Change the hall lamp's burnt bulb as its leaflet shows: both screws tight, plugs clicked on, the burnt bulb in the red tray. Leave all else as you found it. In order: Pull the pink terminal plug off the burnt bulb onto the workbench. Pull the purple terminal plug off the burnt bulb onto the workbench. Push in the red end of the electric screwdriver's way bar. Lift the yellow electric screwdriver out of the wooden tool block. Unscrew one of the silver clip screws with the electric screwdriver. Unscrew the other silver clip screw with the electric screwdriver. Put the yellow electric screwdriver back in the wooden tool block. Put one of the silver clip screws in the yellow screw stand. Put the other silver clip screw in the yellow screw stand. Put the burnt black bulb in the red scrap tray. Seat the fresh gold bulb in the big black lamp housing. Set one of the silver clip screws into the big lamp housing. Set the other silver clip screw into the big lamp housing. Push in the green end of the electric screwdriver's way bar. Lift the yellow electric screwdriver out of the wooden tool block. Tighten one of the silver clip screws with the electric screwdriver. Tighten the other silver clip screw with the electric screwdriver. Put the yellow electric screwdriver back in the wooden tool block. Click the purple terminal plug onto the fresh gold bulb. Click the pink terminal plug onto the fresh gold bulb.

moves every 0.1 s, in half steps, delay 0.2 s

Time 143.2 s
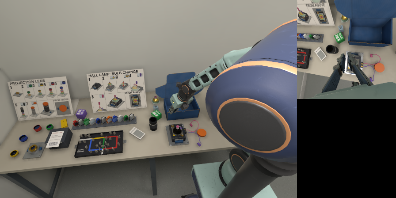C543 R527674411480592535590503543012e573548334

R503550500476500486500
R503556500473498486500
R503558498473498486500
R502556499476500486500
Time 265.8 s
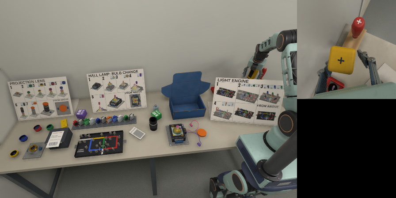C543 R692689508521595523572501430083e653579420

R505484506495528507500
R504488505495530507490
R504490505495530507500
R501490504497526505500
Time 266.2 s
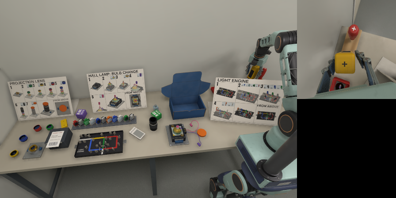C543 R693684509521596516558501419065e653581421

R501494502498520504500
R501496502500512503500
R501498502498504501500
hold
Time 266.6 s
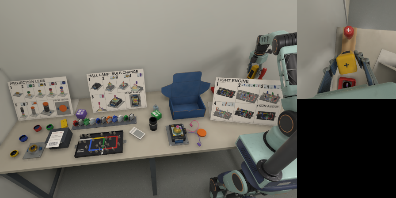C543 R694682510520597511542501409060e653585424

R500500500
R500500500500500500460
R500500500500500500460
R500500500500500500460
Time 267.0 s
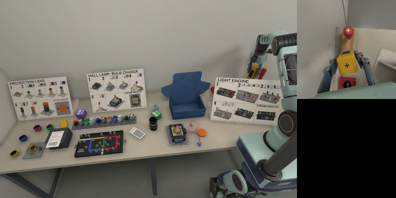C543 R694682510519598510542501409060e654586425

R500500500500500500460
R500500500500500500460
R500500500500500500490
R500500500500500500490
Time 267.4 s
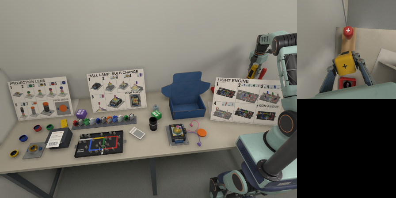C543 R694682510519598510542501409042e654586425

R500500500500500500490
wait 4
R500492500
R500482500
R500460500
R500442500
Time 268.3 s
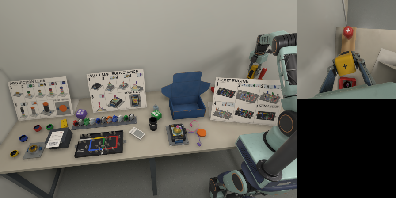C543 R694681510519598510542501409041e654586425

R496422498
R489410496500498500500
R471402492500494500500
R456406489500492500500
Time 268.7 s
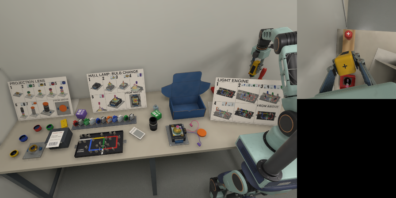C543 R694670510519598510542501409041e653582422

R440414486500488500500
R431420484498486501500
R424422481498486501500
R419424482498486501500
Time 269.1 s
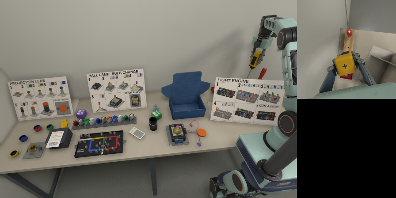C543 R685650508519598511547501412041e649574415

R418424481498484501500
R421422481498484501500
R422422483498484501500
R422424483498486501500
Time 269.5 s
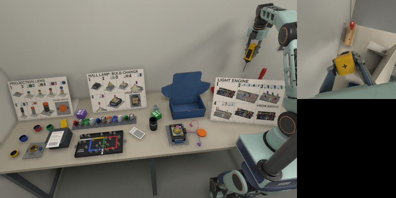C543 R667634503517598512557501418041e643567408

R421424481498486501500
R423424480498484501500
R423426480498484501500
R420432477498486501500
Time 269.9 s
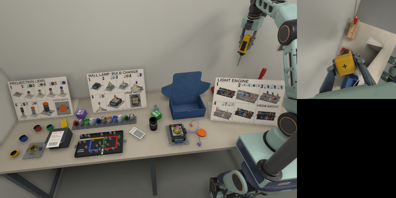C543 R650617499515598513566500424041e639563403

R418448468500486500500
R414462456500484500500
R412478445500484500500
R412488437498486501500
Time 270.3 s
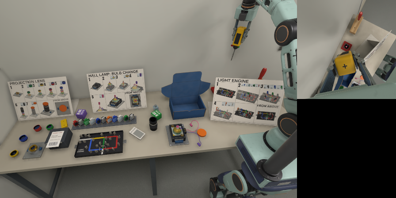C543 R633603493513598514574500433041e634562400

R411494433498486501500
R412496435498484501500
R411498433498484501500
R411498433500486500500
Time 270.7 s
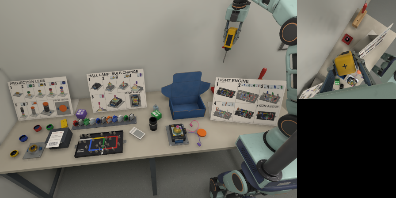C543 R614600480511598516581500441041e630555388

R412498435500486500500
R412498432498484501500
R412498432498484501500
R415502432500486500500
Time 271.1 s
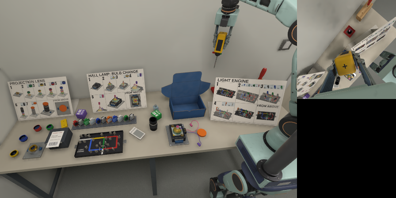C543 R594600465510598517587500451041e628551378

R421512433500486500500
R429526434498486501500
R440542431498484501500
R452556431500484500500
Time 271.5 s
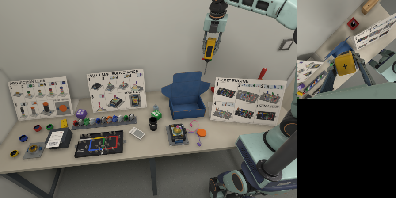C543 R576601450508598518592500461041e626550372

R458566428500486500500
R458570428500486500500
R458572428500484500500
R462572430500484500500
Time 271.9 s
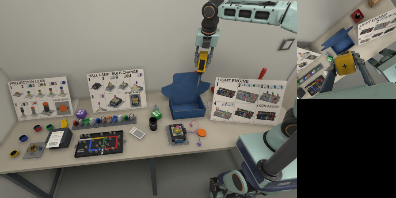C543 R565614435506598519596500472041e628548365

R462572430500486500500
R461572429500486500500
R461572429500486500500
R461572429500484500500
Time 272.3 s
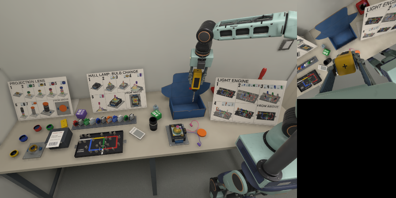C543 R556630420504598521599500483041e628547361

R462572430500484500500
R464572432500486500500
R500498500500500500500
hold
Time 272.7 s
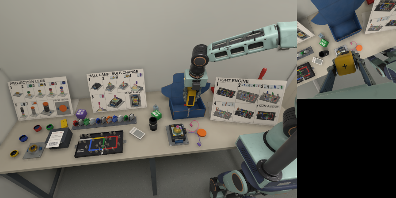C543 R547647404502598522600499495041e623548361

hold
hold
hold
R502498499
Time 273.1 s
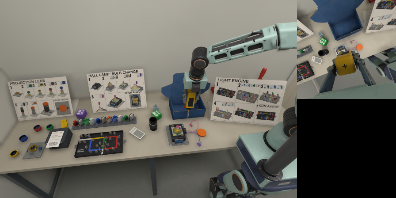C543 R548647404501598521600500495041e623548361

R498504494500498500500
R492514486500496500500
R483528472500494500500
R480540462500494500500e482506509
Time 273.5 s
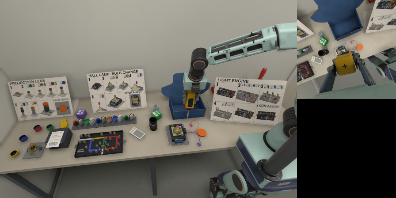C543 R547647404502598522600499495041e623548361

R479550461500492500500
R481554464500492500500
R486550473
R493540485498498501500
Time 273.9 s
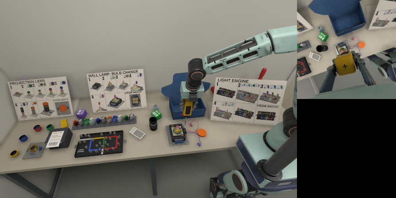C543 R543656397501597522600499500041e619550362

R498526494498498501500
R502514499
R500504500
R500500500
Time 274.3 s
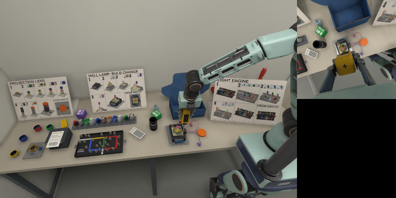C543 R541666393500598522600499503041e614552363

hold
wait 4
R500500500
R499504498
R497510500501500502500
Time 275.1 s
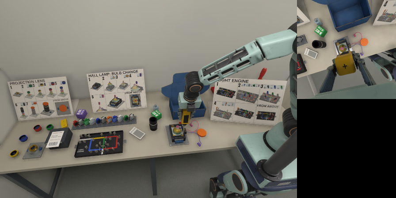C543 R541666393500598522600499503041e614552364

R497514500
R499516498501500502500
R499516498
R500516500
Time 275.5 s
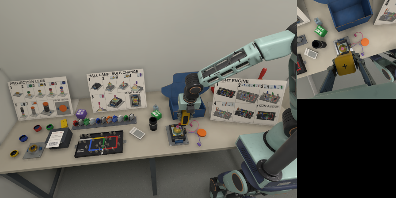C543 R540669393499597522600500503041e613552364

R501516502
R501518502
R501522502
hold
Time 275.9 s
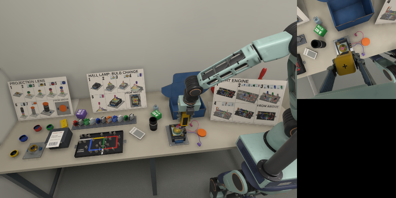C543 R540671392499597522600500503041e611553364

hold
hold
hold
hold
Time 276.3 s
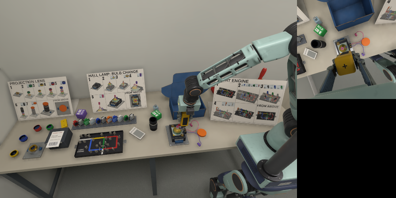C543 R540671392499597522600500503041e611553364

hold
hold
hold
hold
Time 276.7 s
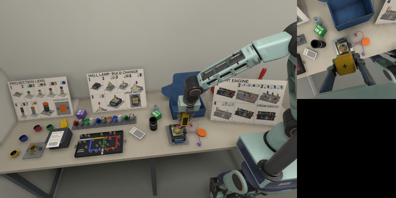C543 R540671392499597522600500503041e611553364

hold
hold
hold
hold
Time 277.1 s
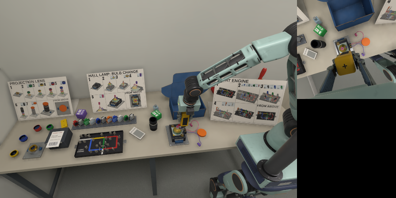C543 R540671392499597522600500503041e611553364

hold
hold
hold
hold
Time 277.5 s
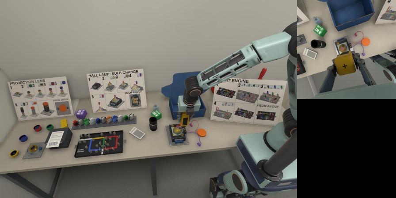C543 R540672392499597523600500503041e611553364

hold
hold
hold
hold
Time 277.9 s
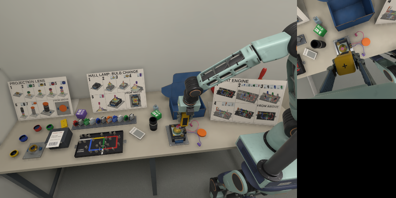C543 R540672392499597523600500504041e611553364

hold
hold
hold
hold
